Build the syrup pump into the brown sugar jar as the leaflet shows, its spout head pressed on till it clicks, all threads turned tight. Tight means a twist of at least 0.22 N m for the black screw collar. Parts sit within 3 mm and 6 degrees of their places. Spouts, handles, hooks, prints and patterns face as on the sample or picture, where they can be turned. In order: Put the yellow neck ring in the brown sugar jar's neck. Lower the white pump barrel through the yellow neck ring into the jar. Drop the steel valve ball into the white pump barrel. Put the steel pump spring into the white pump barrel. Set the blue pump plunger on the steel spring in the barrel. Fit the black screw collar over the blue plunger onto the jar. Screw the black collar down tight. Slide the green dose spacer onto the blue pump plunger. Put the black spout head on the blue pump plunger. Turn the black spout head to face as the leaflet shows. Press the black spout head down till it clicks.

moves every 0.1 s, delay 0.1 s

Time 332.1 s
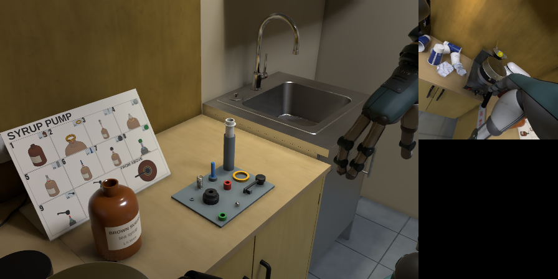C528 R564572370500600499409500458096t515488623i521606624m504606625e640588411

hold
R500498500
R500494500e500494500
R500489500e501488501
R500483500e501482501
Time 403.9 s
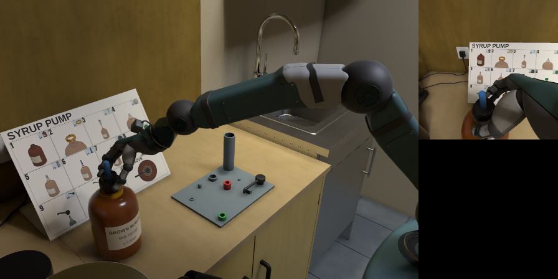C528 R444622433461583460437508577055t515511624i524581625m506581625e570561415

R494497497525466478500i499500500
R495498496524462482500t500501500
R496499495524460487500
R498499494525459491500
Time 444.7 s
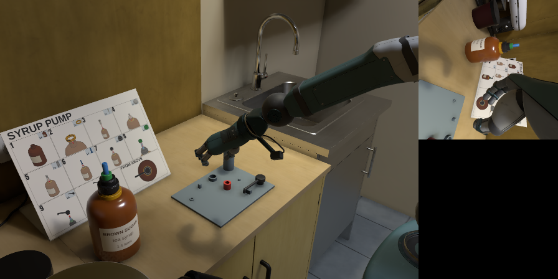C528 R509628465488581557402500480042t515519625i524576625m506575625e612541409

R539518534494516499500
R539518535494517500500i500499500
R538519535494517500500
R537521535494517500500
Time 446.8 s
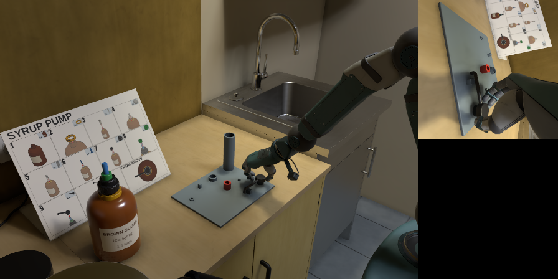C528 R542665496513591540405501530031t515524625i524569625m506570625e601547428

Rt500505500i500495500m500495500
Rt500499500i500501500m500498500
Rt501517495i499492498m500493497
R500500500t503533487i498484495m499486494
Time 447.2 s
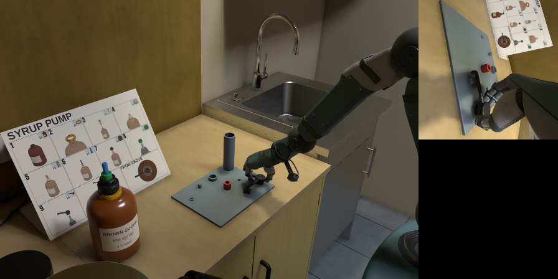C528 R542665496513591540405501530027t515525625i524567626m506567626e601547428

R500499500t505544479i497478492m499480491
R500493500m499480491
R499486500i496477491m499480490
R495479498500499501500
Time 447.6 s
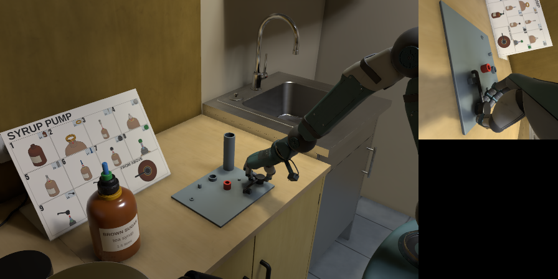C528 R542663496513591540405501530022t515529624i524566625m506566625e603546427

R490475493500498501500
R479471485500494500500
R468470478500491500500
R461471473500490500500
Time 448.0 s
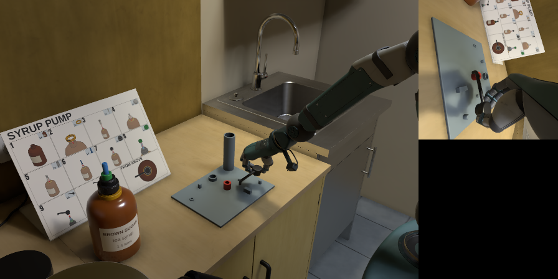C528 R535652492510591541403500525022t515529624i522567625m504565624e606544420

R459473471500489500500
R458474470500489500500
R457474469500490500500
R456474469499490500500
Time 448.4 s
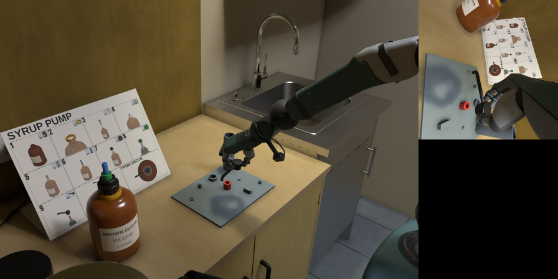C528 R518640480504590542400500509022t515529624i522567625m504565624e605543416

R457474469500490500500
R457474469500490501500
R457474469500491501500
R457473469499492500500
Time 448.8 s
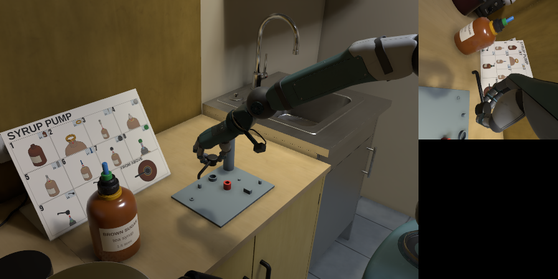C528 R500629468498590543400500495022t515529624i522567625m504565624e601544415

R458472470500492500500
R459471470500492501500
R459471470500492501500t504541479i498476491m501481491
R459471470500493500500
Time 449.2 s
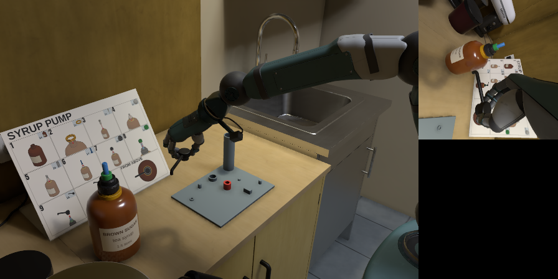C528 R484619458494591542401500484022t515529624i522567625m504565624e595546414

R459472470500493500500
R459474470500493501500
R458475469500493501500
R457478468500493501500
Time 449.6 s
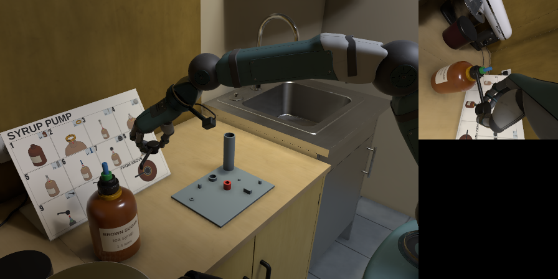C528 R466607446490591541403501474022t514529624i523566625m504565625e584551414

R457481469500494501500
R462488472500495501500
R468495477500496501500
R480502486500497501500
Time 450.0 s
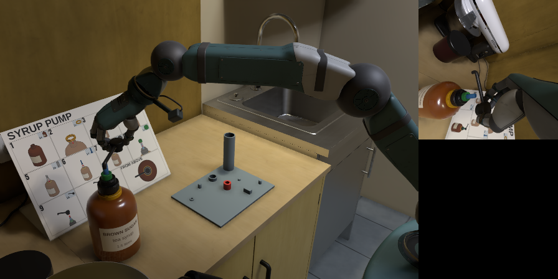C528 R449599434486591540406501466022t514529624i523566625m504565625e569562412

R491507494
R498505498
hold
hold
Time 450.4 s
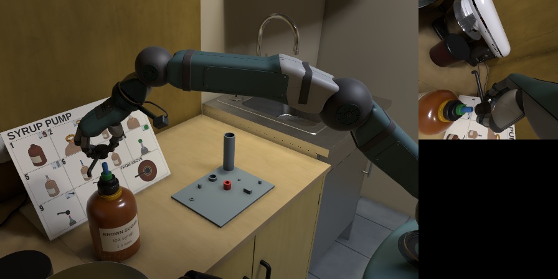C528 R443601430485591539407500463022t514529624i523566625m504565625e563567412

hold
R501504500499501501500
R502508500
R502509501499501501500t504541480
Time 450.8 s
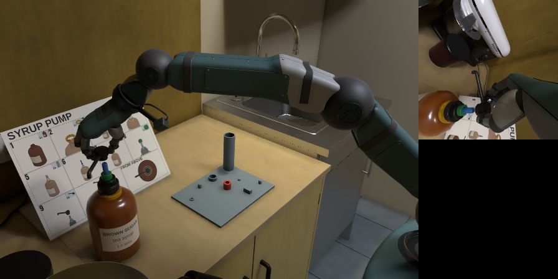C528 R443603430484591539407499464022t514529624i523566625m504565625e564566411

R501509501499501500500
R500510501499501500500
R500511501
R500513501
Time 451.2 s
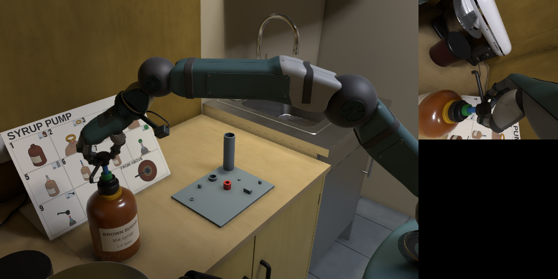C528 R444606430484591538406498465022t513529624i523566625m504566625e565565411

R498516502
R498517502
R498518501i497480492m502479491
R498516501t510541479i498481492
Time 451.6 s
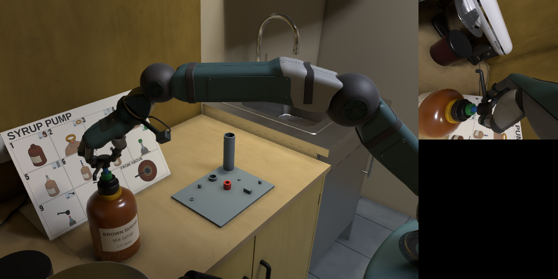C528 R444608430483591538406497465020t510529623i523563625m504567624e566564412

R498515501
R498511500
R498507499
R499503498
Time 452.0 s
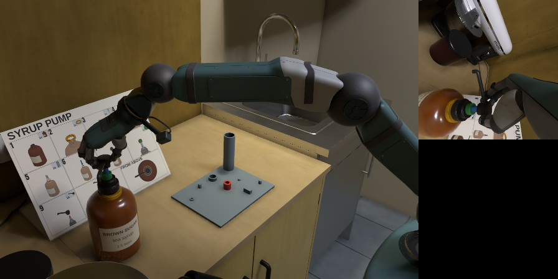C528 R444608431483591538406497465020t510529623i526561624m507567624e566564412

R500500497
R500499497
hold
hold
hold
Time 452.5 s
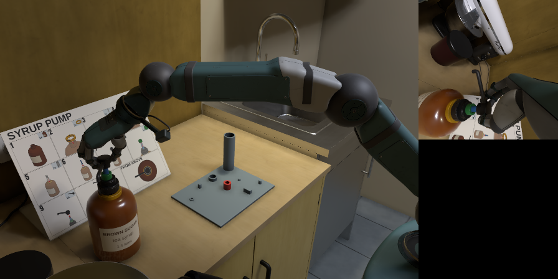C528 R444608430484591538406498465020t511529624i526562624m507567624e565565412

hold
Rt506532487i496487496m499484494
Rt502512497i498496499m500494498
Rt500499500i500501500m500501500
R499500499t500497500i501502500m500503500
Rt500496500i501504500m500504500
